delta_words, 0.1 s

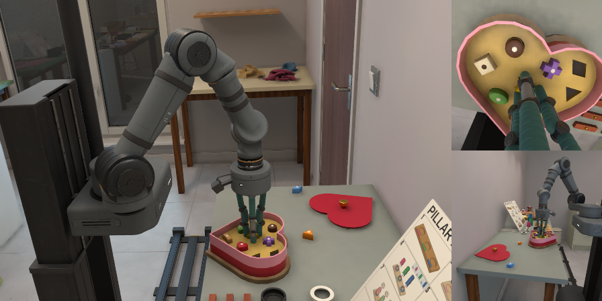R 34 637 965, 0 100 0, 86 0 -51, 23. Base. Camera 696, -2 38 92, 100 6 0

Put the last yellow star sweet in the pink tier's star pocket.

R right 0 tipaway 0 open 15 B500500500
